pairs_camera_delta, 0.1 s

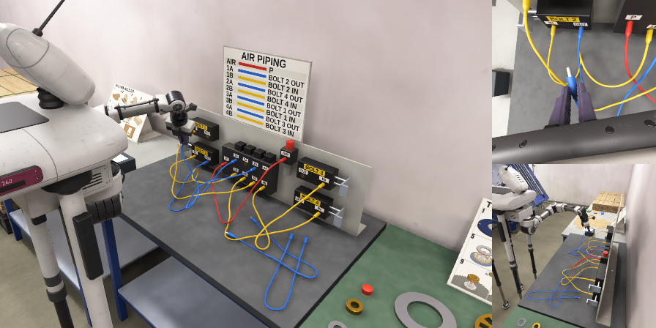R -262 -97 1516, 1 61 79, 93 29 -24, 12. Base. Camera 1705, 4 -89 -46

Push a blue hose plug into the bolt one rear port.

position x=+12 y=-26 z=+47 rotation rx=-0.1 ry=+11.0 rz=+6.0 grip=-12 | base forward=+0 left=+0 turn_left=+0.0
